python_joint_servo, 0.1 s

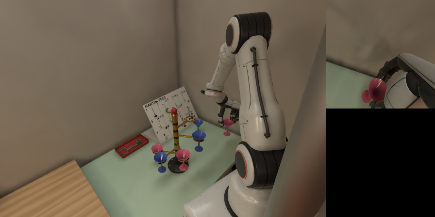R joints 30 27 114 -74 46 103, 489 -384 174, 0 -2 -100, -9 -100 2, 63, tips 21 22 177, 34 107 178, 9 107 178, -14 57 90, -30 56 81. Torso joints 576. Base. Camera -106 367 790, 78 -41 -48, -51 -86 -9
arm.servo_j([0.525, 0.466, 1.989, -1.294, 0.796, 1.803])
arm.gripper.move(0.063)
arm.move_thumb(0.021, 0.022, 0.177)
arm.move_index(0.034, 0.107, 0.178)
arm.move_middle(0.009, 0.107, 0.178)
arm.move_ring(-0.014, 0.057, 0.090)
arm.move_little(-0.030, 0.056, 0.081)
torso.move(0.576)
base.move(0.000, 0.000, 0.000)

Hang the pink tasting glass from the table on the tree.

arm.servo_j([0.467, 0.347, 2.068, -1.274, 0.747, 1.709])
arm.gripper.move(0.061)
arm.move_thumb(0.021, 0.024, 0.177)
arm.move_index(0.034, 0.106, 0.178)
arm.move_middle(0.009, 0.106, 0.178)
arm.move_little(-0.030, 0.056, 0.082)
